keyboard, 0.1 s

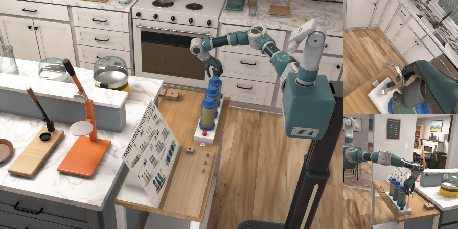R 253 1144 1892, 1 100 0, 99 -1 12, 23, tips 15 28 124, 24 66 126, 6 66 125, -10 40 65, -21 39 59. Base. Camera 2185, 1 60 80, 100 -2 0

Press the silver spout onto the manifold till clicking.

> d1 r7 z13
